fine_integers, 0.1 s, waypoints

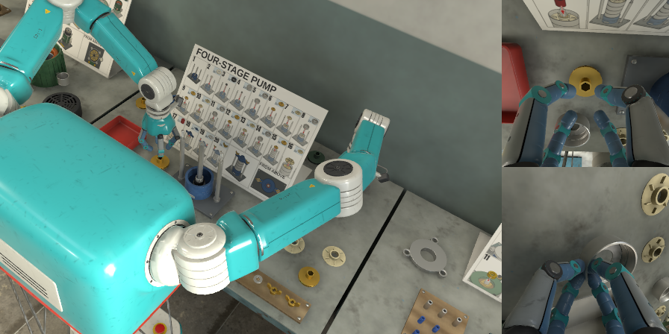R 557 -357 59, -34 1 -94, -67 70 25, 5, tips 0 -9 123, 8 0 124, 0 9 123, -10 0 124. L 367 108 72, 0 0 -100, 75 -67 0, 33, tips 0 23 123, 23 0 123, 0 -23 123, -23 0 123. Base. Camera -299 -506 1004, 61 30 -74, 56 -82 13
55658,-35673,5875,10967,-25959,-1985,513,0,-950,12334,803,0,12373,0,903,12334,-966,0,12359,36742,10806,7160,28667,12840,18,3323,0,2343,12313,2324,0,12328,0,-2319,12306,-2322,0,12309,0,0,0

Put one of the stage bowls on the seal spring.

55568,-35672,6290,10977,-25989,-1924,0,0,-252,11935,-194,0,11774,-100,-94,11835,225,0,11754,36726,10816,7160,28665,12838,20,3281,0,2262,12312,2336,0,12324,0,-2329,12301,-2333,0,12305,37,-3,5
